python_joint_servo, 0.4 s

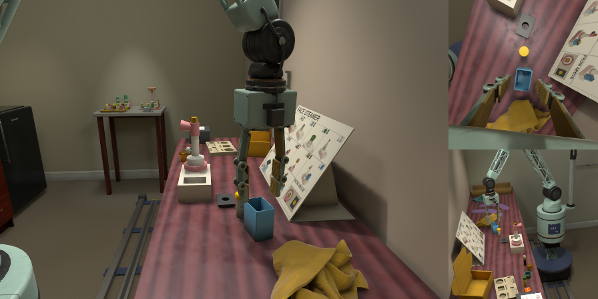R joints 70 25 120 1 36 92, 244 -582 126, 1 1 -100, 29 -96 0, 75. Torso joints 21. Base. Camera -388 -441 423, 95 -8 -29, -8 -100 0
arm.servo_j([1.224, 0.428, 2.093, 0.018, 0.623, 1.613])
arm.gripper.move(0.075)
torso.move(0.021)
base.move(0.000, 0.000, 0.000)

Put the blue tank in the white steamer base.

arm.servo_j([1.217, 0.429, 2.099, -0.004, 0.612, 1.643])
